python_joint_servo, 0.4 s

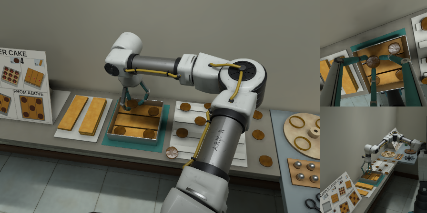R joints 107 26 -104 101 94 -75 -144, 623 -15 875, 8 7 -99, -78 -62 -10, 42, tips 0 -28 199, 23 13 199, -23 14 199. Torso joints 276. Base. Camera 8 -210 1610, 64 9 -77, 11 -99 -2
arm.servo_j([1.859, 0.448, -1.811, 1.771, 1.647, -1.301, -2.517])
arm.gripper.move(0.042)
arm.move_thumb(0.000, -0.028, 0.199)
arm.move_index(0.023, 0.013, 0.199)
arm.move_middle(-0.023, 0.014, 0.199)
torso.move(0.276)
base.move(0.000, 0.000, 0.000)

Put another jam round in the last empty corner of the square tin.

arm.servo_j([1.783, 0.370, -1.822, 1.687, 1.583, -1.253, -2.571])
arm.gripper.move(0.027)
arm.move_thumb(0.000, -0.026, 0.198)
arm.move_index(0.020, 0.012, 0.198)
arm.move_middle(-0.022, 0.013, 0.198)
